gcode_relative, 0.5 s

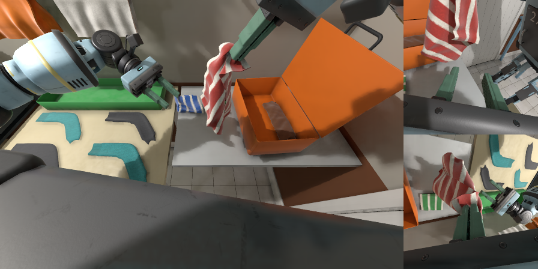R 448 -15 1178, 11 49 -86, -53 76 37, 2. L 469 153 1023, -34 -84 -43, -92 39 -5, 41. Base. Head 9 57. Camera 181 11 1302, 53 9 -84, 16 -99 0

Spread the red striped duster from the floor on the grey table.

T1 G91 G1 X-9.8 Y3.5 Z-0.7 A-0.1 B0.2 C8.3 S0.0
T2 G91 G1 X-1.6 Y-19.6 Z16.6 A1.3 B0.8 C-6.1 S44.1
